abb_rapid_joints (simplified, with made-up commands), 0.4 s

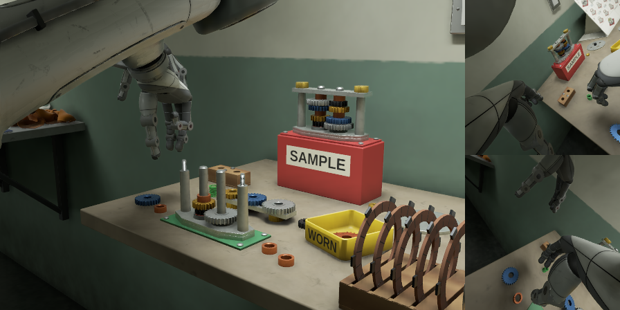R joints 117 10 -80 76 -94 61 -126, 475 313 112, 0 -1 -100, 73 69 -1, 54, tips 13 16 134, 26 86 135, 7 86 136, -11 43 71. L joints 18 85 20 125 84 -95 37, 500 480 189, 0 0 -100, -100 0 0, 104, tips 9 10 133, 25 -112 135, 6 -113 135, -11 -113 131. Torso joints 507. Camera 236 -559 303, 38 90 -23, 92 -39 -1
T_ROB_R: MoveAbsJ [116.6,9.8,-79.6,75.7,-94.1,60.8,-126.3], v10, fine, tool0;
T_ROB_R: g_MoveTo 53.8;
T_ROB_R: Set_thumb [12.9,16.0,134.2];
T_ROB_R: Set_index [25.9,85.8,135.5];
T_ROB_R: Set_middle [7.0,86.3,135.6];
T_ROB_R: Set_ring [-11.0,43.4,70.9];
T_ROB_L: MoveAbsJ [17.8,84.6,20.3,125.0,83.8,-94.5,37.4], v10, fine, tool0;
T_ROB_L: g_MoveTo 103.7;
T_ROB_L: Set_thumb [8.8,9.9,133.1];
T_ROB_L: Set_index [24.9,-112.5,134.8];
T_ROB_L: Set_middle [6.5,-112.6,135.3];
T_ROB_L: Set_ring [-11.4,-113.2,131.3];
Set_torso [506.6];

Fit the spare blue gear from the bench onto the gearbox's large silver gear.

T_ROB_R: MoveAbsJ [115.8,1.8,-82.7,73.1,-99.1,58.1,-118.6], v200, fine, tool0;
T_ROB_R: g_MoveTo 54.1;
T_ROB_R: Set_thumb [12.7,15.8,134.1];
T_ROB_R: Set_index [25.9,86.0,135.5];
T_ROB_R: Set_middle [7.3,86.5,135.5];
T_ROB_R: Set_ring [-11.0,43.7,70.5];
T_ROB_L: MoveAbsJ [17.9,84.7,20.1,125.0,83.9,-94.5,37.5], v10, fine, tool0;
